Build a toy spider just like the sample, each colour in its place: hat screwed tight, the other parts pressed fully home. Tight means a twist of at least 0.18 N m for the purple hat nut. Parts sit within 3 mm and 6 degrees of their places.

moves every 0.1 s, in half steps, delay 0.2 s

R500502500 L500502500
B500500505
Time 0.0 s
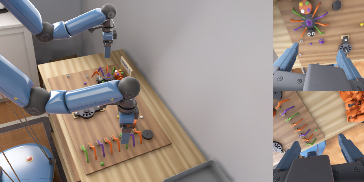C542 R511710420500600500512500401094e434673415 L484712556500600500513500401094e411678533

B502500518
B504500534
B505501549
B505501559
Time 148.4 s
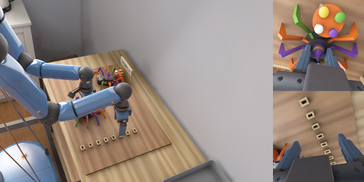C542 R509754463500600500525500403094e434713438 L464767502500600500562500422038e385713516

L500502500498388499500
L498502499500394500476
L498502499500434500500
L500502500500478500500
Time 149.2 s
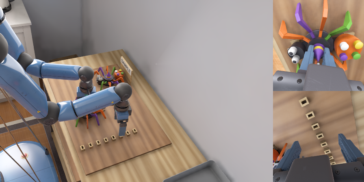C542 R509754463500600500525500403094e434713438 L464767502500600500599500515025e385713516

L500502500500548500500
L500502500500590500500
L500502500500608500500
L500502500500610500500
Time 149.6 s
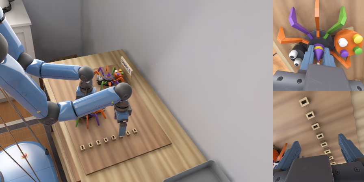C542 R509754463500600500525500403094e434713438 L464767502500600500598500479024e385713516

L500502500500610500500
L500502500500610500500
L500502500500612500500
L500502500500612500500
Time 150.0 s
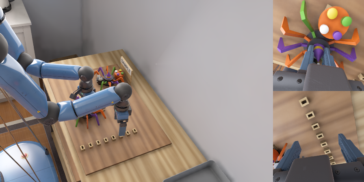C542 R509754463500600500525500403094e434713438 L464767502500600500549500413024e385713516

L500502500500610500500
L501502498500610500500
L501502498500610500500
L501502498500610500500
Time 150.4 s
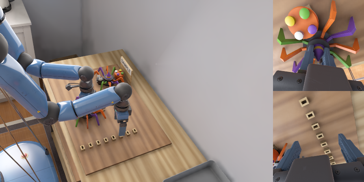C542 R509754463500600500525500403094e434713438 L464767502500600500466500406024e385713516

L501502498500612500500
L501502498500614500500
L500502500500614500500
L499502502500614500500
